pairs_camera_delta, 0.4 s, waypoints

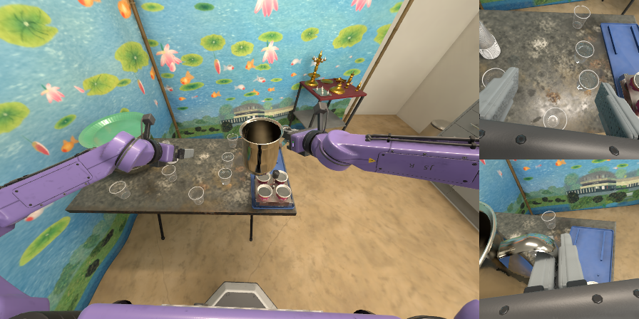R 161 -91 548, -31 -34 89, 94 -25 23, 7. L -222 -32 568, 18 -7 98, 97 17 -17, 94. Base. Head 2 47. Camera 717, 0 -68 -73

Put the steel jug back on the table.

R: position x=-3 y=-2 z=+1 rotation rx=-0.2 ry=-0.7 rz=+0.3 grip=-7 | L: position x=-3 y=+0 z=+2 rotation rx=-0.1 ry=+0.1 rz=+0.0 | base forward=+76 left=+8 turn_left=+11.9
